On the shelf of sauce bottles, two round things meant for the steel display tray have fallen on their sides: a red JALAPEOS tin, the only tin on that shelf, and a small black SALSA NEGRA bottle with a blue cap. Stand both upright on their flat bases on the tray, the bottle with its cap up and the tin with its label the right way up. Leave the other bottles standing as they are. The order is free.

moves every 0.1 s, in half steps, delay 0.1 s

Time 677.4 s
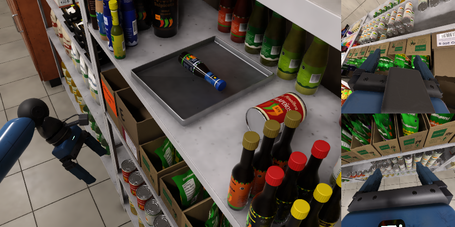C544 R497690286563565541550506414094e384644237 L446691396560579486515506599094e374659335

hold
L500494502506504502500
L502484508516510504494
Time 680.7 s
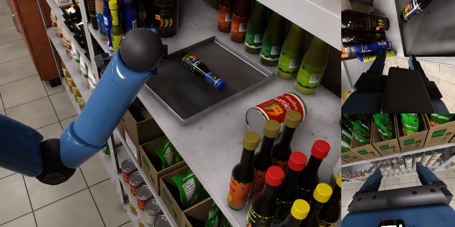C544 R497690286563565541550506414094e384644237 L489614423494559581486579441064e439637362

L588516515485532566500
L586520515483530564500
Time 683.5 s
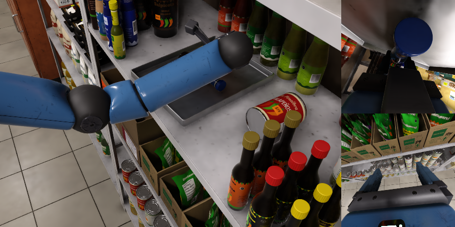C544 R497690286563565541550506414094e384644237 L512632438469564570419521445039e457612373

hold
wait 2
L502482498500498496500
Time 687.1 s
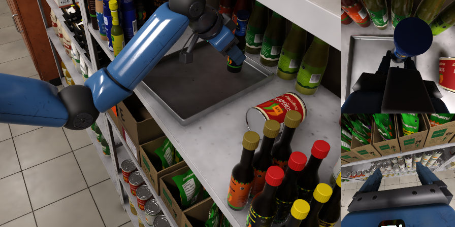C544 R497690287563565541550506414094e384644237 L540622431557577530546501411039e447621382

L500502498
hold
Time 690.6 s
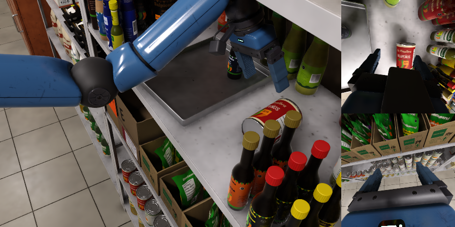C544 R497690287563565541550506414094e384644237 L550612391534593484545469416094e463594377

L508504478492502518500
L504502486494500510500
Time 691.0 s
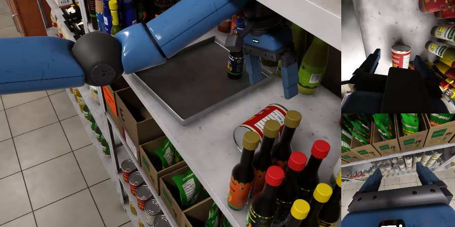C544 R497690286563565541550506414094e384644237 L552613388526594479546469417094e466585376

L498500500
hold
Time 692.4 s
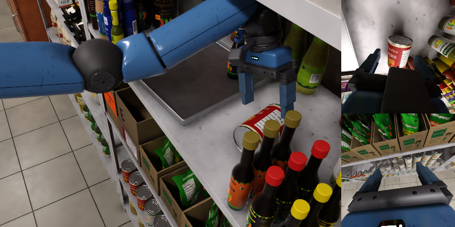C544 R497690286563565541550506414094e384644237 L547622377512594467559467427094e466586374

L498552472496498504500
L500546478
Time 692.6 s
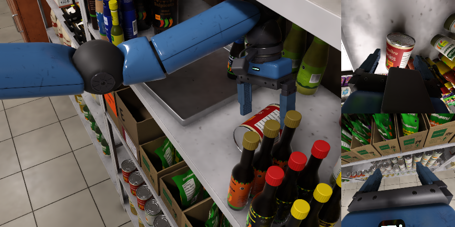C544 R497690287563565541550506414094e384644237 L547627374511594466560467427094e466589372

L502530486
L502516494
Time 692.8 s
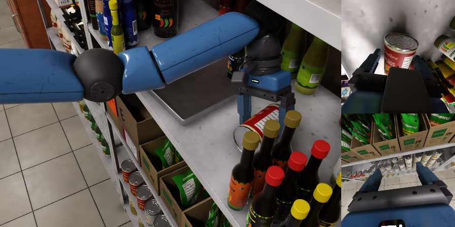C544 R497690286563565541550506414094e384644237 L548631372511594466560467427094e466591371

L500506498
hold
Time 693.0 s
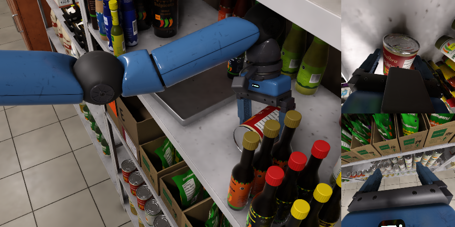C544 R497690286563565541550506414094e384644237 L548632372511594466560467427094e466592371

L498498500500500500460
L500498500500500500460
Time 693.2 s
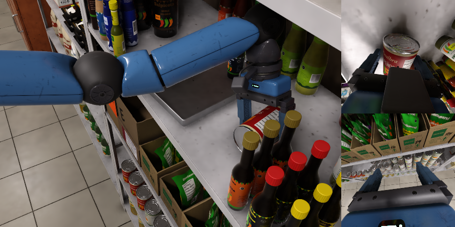C544 R497690287563565541550506414094e384644237 L548632372511594466560467427094e466592371

L500500500500500500460
L500498500500500500460
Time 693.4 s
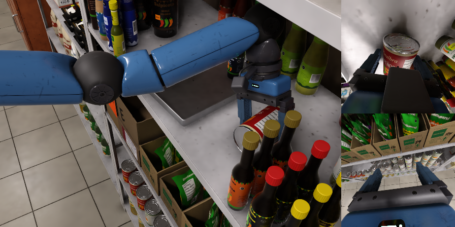C544 R497690286563565541550506414094e384644237 L548632372511594466560467427074e466592371

L500500500500500500460
L500498500500500500490
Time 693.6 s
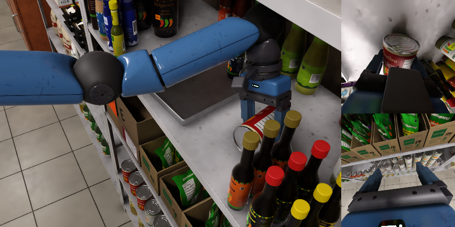C544 R497690287563565541550506414094e384644237 L548632372511594466560467427074e466592371

L500498500500500500490
L500498500500500500490
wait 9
L500478506500498496500
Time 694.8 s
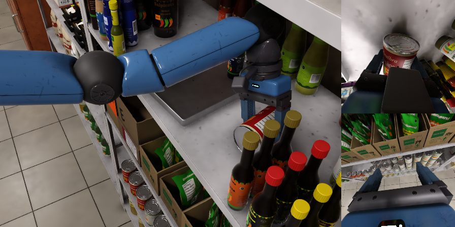C544 R497690287563565541550506414094e384644237 L548632372511594466560467427074e466592371

L500458512502498490500
L498450524504496480500
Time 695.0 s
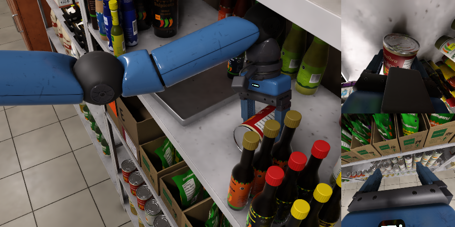C544 R497690287563565541550506414094e384644237 L548628374515593467559465427074e465593372

L492454534504496470500
L484462538506496466500
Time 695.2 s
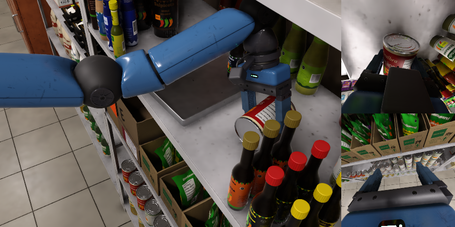C544 R497690286563565541550506414094e384644237 L548624376522593469558462428074e462600373

L476470540510494466500
L471474542512494466500
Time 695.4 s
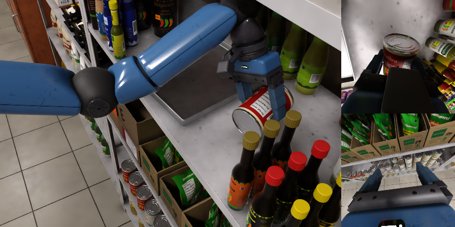C544 R497690287563565541550506414094e384644237 L546621381534590472554457427074e458609374

L469474542514494466500
L469474544518494466500
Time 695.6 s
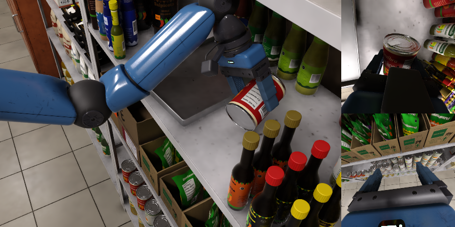C544 R497690287563565541550506414094e384644237 L543618385547586478550454426074e453616375

L467476546520494468500
L465478548520494470500
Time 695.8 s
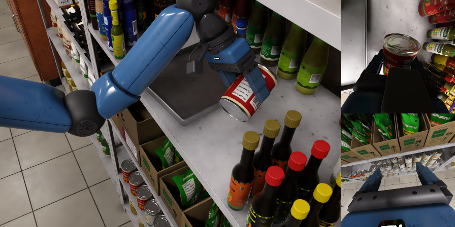C544 R497690287563565541550506414094e384644237 L539616390557581486546454424074e448623376

L463482550522492472500
L459486552526492474500
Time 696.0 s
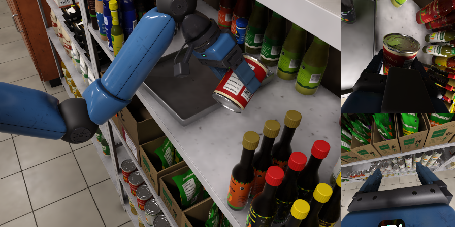C544 R497690287563565541550506414094e384644237 L535614396566575493543455421074e444628376

L455488551526492474500
L453490549526492476500
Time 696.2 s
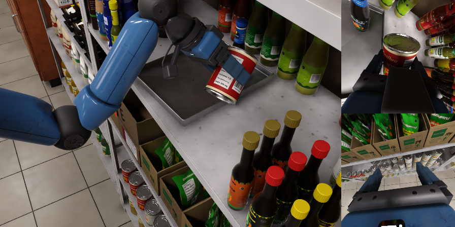C544 R497690287563565541550506414094e384644237 L531613402573568503541460418074e438634376

L453494549528494478500
L451498549530494478500
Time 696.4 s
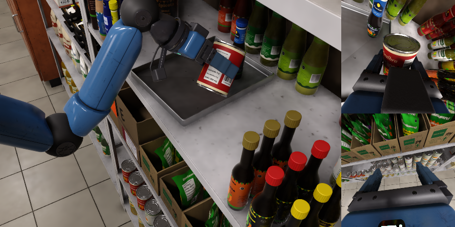C544 R497690287563565541550506414094e384644237 L526612407579561512540465415074e432639376

L451502549530492478500
L451504545530492478500
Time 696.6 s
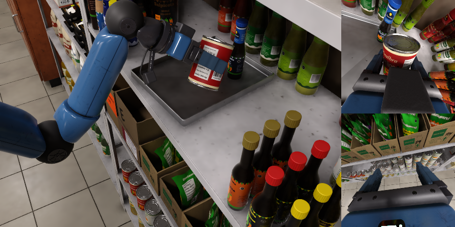C544 R497690287563565541550506414094e384644237 L519613414584550522539473412074e425644374

L451504543532492480500
L453506541532492480500
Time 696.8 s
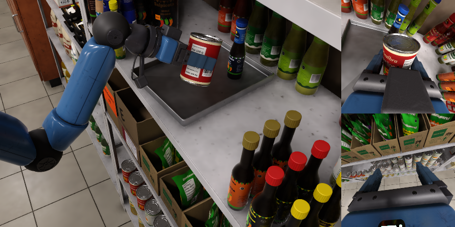C544 R497690287563565541550506414094e384644237 L515613418586543528540479411074e418649372

L458508537530494480500
L460512536530494480500
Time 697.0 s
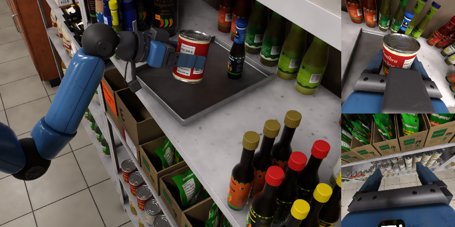C544 R497690287563565541550506414094e384644237 L509615423588530537541489410074e410652369

L462514532528492482500
L468518524522492486500
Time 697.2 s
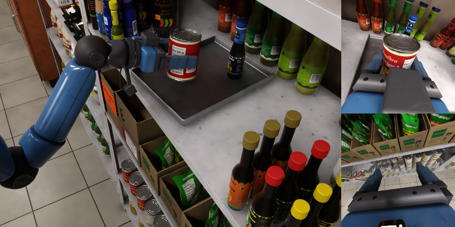C544 R497690287563565541550506414094e384644237 L505616427589520542543496410074e404655365

L478520514514494490500
L490514506
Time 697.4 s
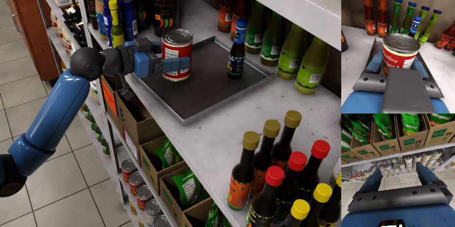C544 R497690287563565541550506414094e384644237 L503618429588515544545499411074e399657362

L498504500502500498500
L500498498
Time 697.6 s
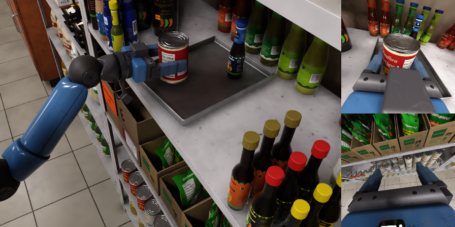C544 R497690287563565541550506414094e384644237 L502620429588513545546500411074e398657362

hold
hold
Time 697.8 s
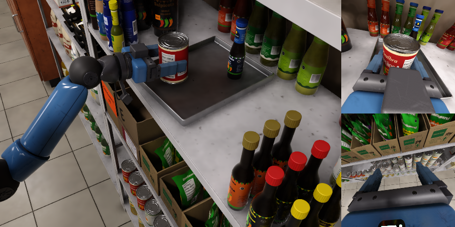C544 R497690287563565541550506414094e384644237 L502620429588513545545500411074e398657362

L498506498500500500500
L498514498500500502500
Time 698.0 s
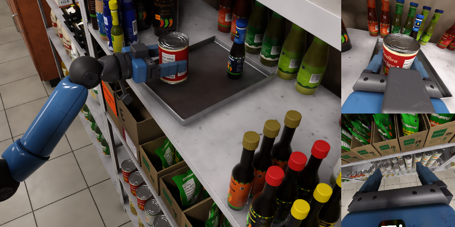C544 R497690287563565541550506414094e384644237 L502620429588513545545500411074e398657361

L500514498
L500510500500502500520
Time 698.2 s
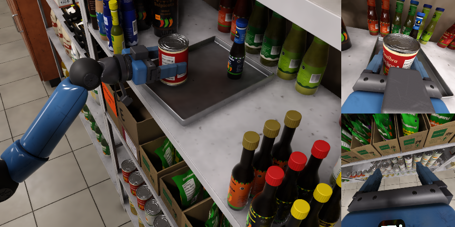C544 R497690287563565541550506414094e384644237 L502623429588514545545500411074e398657361

L500506500
hold
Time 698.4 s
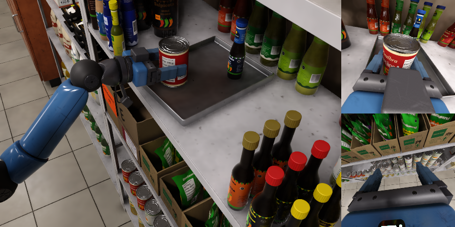C544 R497690287563565541550506414094e384644237 L502623429589514544545500411074e397657361

hold
hold
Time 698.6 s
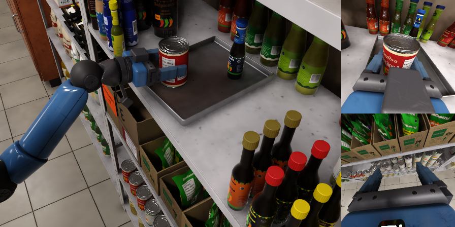C544 R497690286563565541550506414094e384644237 L502623429589514544545500411086e397657361

hold
hold
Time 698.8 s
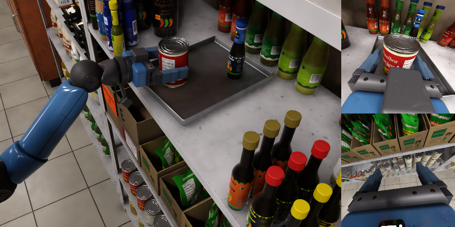C544 R497690287563565541550506414094e384644237 L502623429589514544545500411094e397658361

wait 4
L500502500
hold
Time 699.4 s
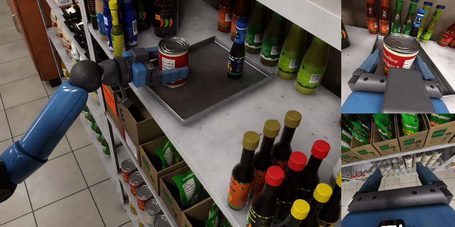C544 R497690286563565541550506414094e384644237 L502624429589514544545500411094e397658361

hold
hold
L486496492
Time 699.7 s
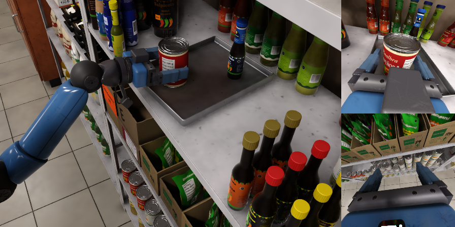C544 R497690287563565541550506414094e384644237 L502624429589514544545500411094e397658361

L468494484
L450492475
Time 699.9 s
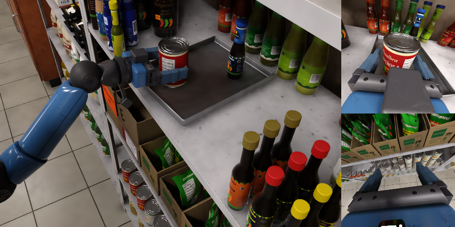C544 R497690287563565541550506414094e384644237 L499623427589514544545500411094e395658359

L436488469
L426486463
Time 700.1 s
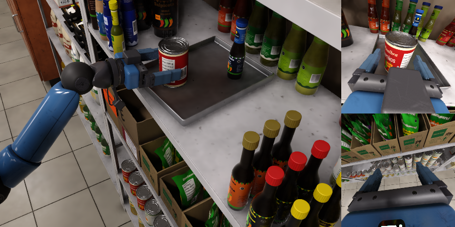C544 R497690287563565541550506414094e384644237 L494622425589514544545500411094e390659355

L424486461
L426486463
